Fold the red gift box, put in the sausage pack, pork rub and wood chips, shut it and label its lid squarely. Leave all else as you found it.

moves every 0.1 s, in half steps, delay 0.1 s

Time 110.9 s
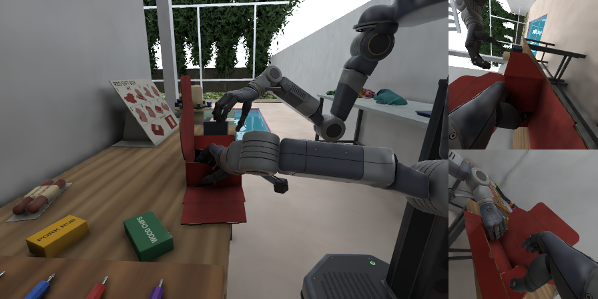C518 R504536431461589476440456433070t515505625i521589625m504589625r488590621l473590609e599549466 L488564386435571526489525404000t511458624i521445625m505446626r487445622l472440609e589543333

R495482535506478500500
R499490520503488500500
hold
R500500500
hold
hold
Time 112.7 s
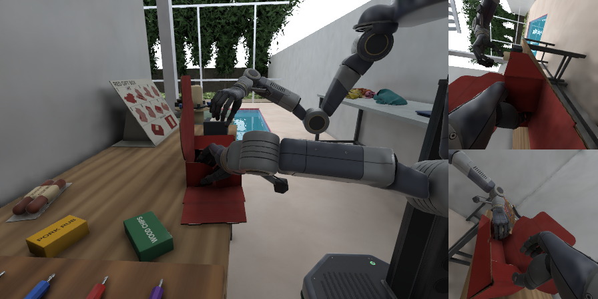C518 R499536440463584461473450418044t515517625i521576625m504577625r488577621l472578609e588543472 L488564386435571526489525404000t511458624i521445625m505446626r487445622l472440609e589543333

R478516518492466515500t500502499i500498500m500498500
R478516518492468515500t501514497i500493499m500496499
R477518516492468515500t500504500i500499500m500499500
R477518514492466515500t500498500
R479522506495470518500t499494501m500502500
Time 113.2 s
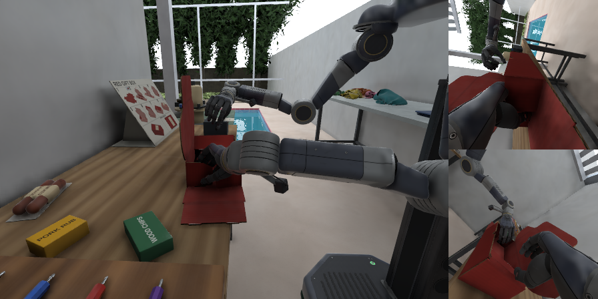C518 R492540444466575443507442419032t516525624i521571625m504573625r488574621l473576609e577535477 L488564386435571526489525404000t511458624i521445625m505446626r487445622l472440609e589543333

R482530498497476520500i500502500m500501500
R488536484504486521500
R492538474512496522500
R496532476519504518500
R500518483522510512500
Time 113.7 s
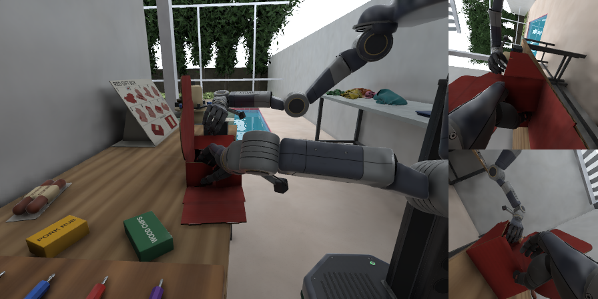C518 R488549441461571441529449419040t515519624i521574625m504574625r488574621l473576609e570528478 L488564386435571526489525404000t511458624i521445625m505446626r487445622l472440609e589543333

R503512486522512512500
R503512486522512512500t501503500
R503516486522514512500
R502520487521514510500t502505500
R503524489519514512500 L501512504
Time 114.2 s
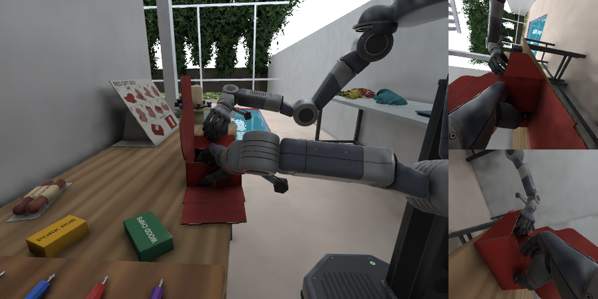C518 R488552439447576462524471407043t514517624i521574625m504574625r488574621l473576609e578536475 L488564386435571526489525404000t511458624i521445625m505446626r487445622l472440609e589543333

R503524489521514513500t502507499i500498500m500499500r500495500l500495500 L501510504500502500500
R506524489521514513500t502512498i500495499m500497499
R507522490519516512500t502517497i500492499m500496499 L503510503500500500500
R507522490515516510500t503515497i500495499
R509520489513512507500t504511499i500498500r500498500l500499500
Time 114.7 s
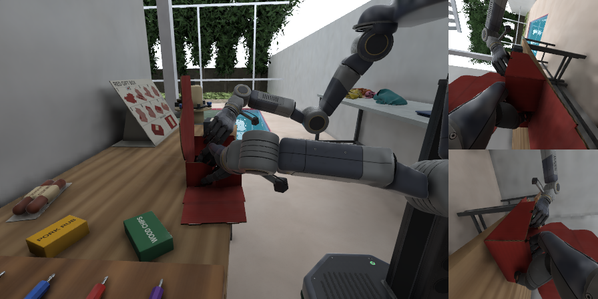C518 R488557438434573485512491401035t512520624i521569624m504571624r488570621l473571609e587543472 L488564386435572526489525404000t511459624i521445625m505446626r487445622l472440609e589543333

R507516490507506504500t505507500i500502501m500500501
R506510492503502500500t505505500i500503501m500501501l500499500
Rt505504500
Rt504504500i500502500m500501500
Rt503503500m500502500
